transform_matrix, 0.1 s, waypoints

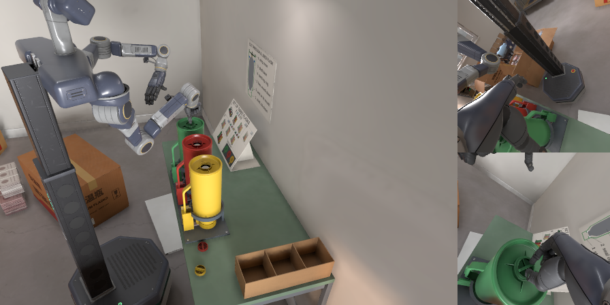R 528 27 1002, 3 2 -100, 59 81 3, 2, tips 15 34 123, 16 59 124, 6 44 73, -10 40 65, -21 39 59. L 466 240 1062, 10 -5 -99, 88 47 6, 96, tips 15 36 106, 21 -130 107, 4 -131 108, -13 -131 105, -31 -125 84. Base. Camera -218 -1171 1779, 53 63 -57, 77 -63 2
right matrix: -0.807 0.589 0.029 0.528 0.590 0.807 0.022 0.027 -0.010 0.035 -0.999 1.002; gripper: 0.002; thumb: 0.015 0.034 0.123; index: 0.016 0.059 0.124; middle: 0.006 0.044 0.073; ring: -0.010 0.040 0.065; little: -0.021 0.039 0.059
left matrix: -0.461 0.882 0.096 0.466 0.883 0.467 -0.045 0.240 -0.085 0.064 -0.994 1.062; gripper: 0.096; thumb: 0.015 0.036 0.106; index: 0.021 -0.130 0.107; middle: 0.004 -0.131 0.108; ring: -0.013 -0.131 0.105; little: -0.031 -0.125 0.084
base: 0.000 0.000 0.000

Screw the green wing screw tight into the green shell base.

right matrix: -0.882 0.471 0.020 0.528 0.472 0.881 0.033 0.026 -0.002 0.039 -0.999 1.001; gripper: 0.000; thumb: 0.015 0.031 0.124; index: 0.016 0.062 0.125; middle: 0.006 0.044 0.072; ring: -0.010 0.041 0.063; little: -0.020 0.039 0.058
left matrix: -0.454 0.886 0.089 0.466 0.887 0.459 -0.041 0.239 -0.077 0.061 -0.995 1.062; thumb: 0.015 0.037 0.105; middle: 0.004 -0.131 0.107; ring: -0.012 -0.130 0.105; little: -0.031 -0.125 0.083
base: 0.000 0.000 0.001
